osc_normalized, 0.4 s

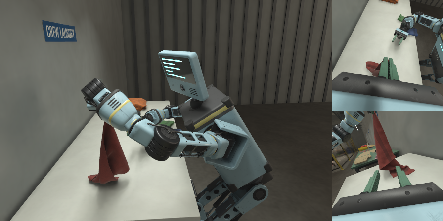R 497 -81 976, 37 93 -8, 93 -37 0, 45. L 573 165 1185, -2 -75 -66, -100 5 -3, 3. Base. Camera 356 1134 1489, -4 -95 -29, -100 5 -2

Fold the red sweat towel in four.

[0.000, 0.000, 0.000, 0.000, 0.000, 0.000, 0.18, -0.080, -0.030, 0.008, 0.142, -0.182, -0.328, 0.99, 0.000, 0.000, 0.000]
